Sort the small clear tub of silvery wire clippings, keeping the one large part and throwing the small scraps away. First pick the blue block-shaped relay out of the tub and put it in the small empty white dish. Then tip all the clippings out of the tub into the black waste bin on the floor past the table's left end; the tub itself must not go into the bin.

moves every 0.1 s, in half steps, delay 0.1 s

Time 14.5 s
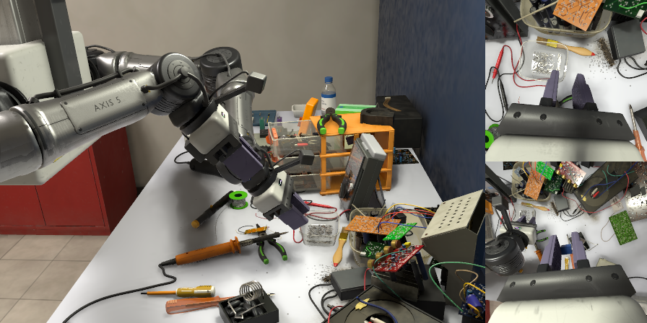C523 R498573416562579503504500400021e411542358 L521621458563577503479521405026e483558533

L500500500500498500500
hold
L500500500500500500500
L502500500
L510510501
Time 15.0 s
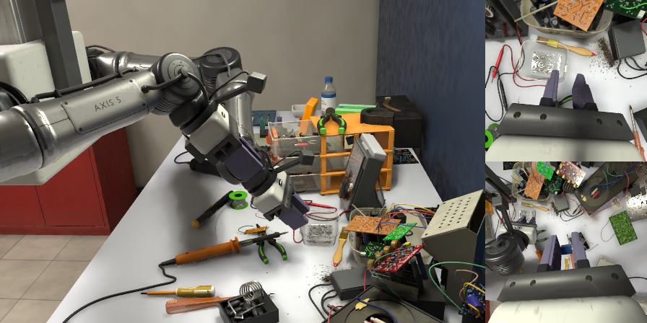C523 R498573416562579503504500400021e411542358 L521621458563577503479521404026e483558533

L518522500
L526534501
L530538503
L528534503
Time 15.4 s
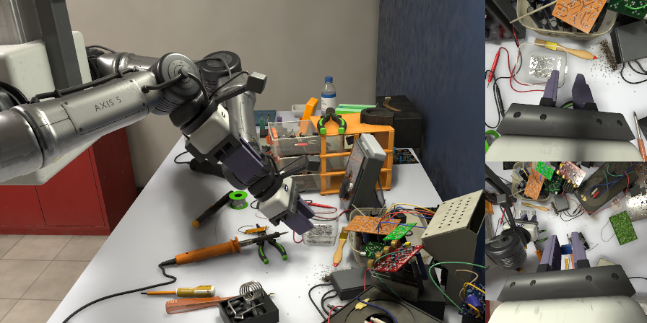C523 R498573416562579503504500400021e411542358 L525625458563577503479521404026e482561532

L522524502500502498500
L516520502
L514518501
L514516499
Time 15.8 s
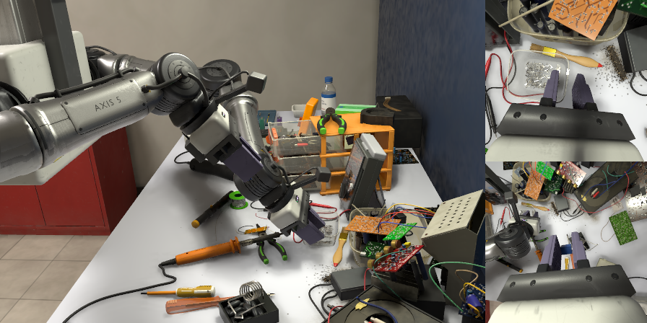C523 R498573416562579503504500400021e411542358 L529631458564577503479521405026e482566531

L512514499
hold
L502502500
hold
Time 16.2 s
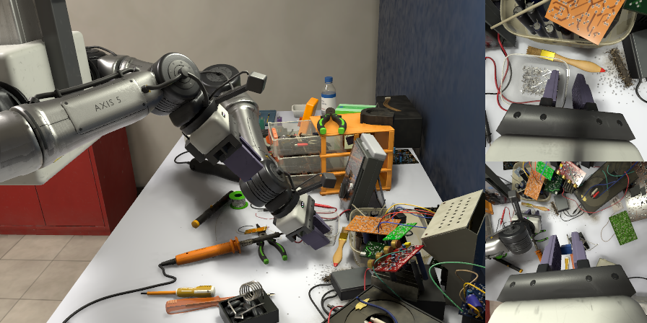C523 R498573416562579503504500400021e411542358 L532634458564577503479521405026e481568530

L500500500500500500474
L500500500
hold
hold
hold
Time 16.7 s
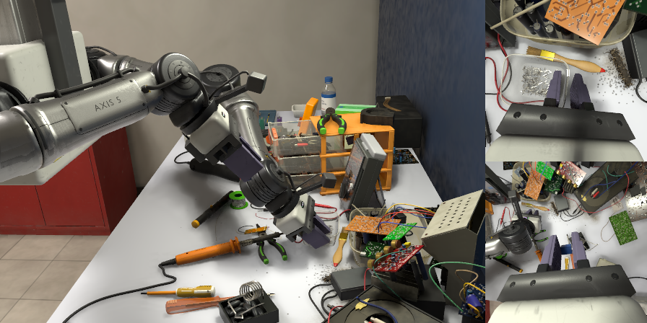C523 R498573416562579503504500400021e411542358 L532634458564577503478521405014e481568530

hold
hold
hold
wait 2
L498482500
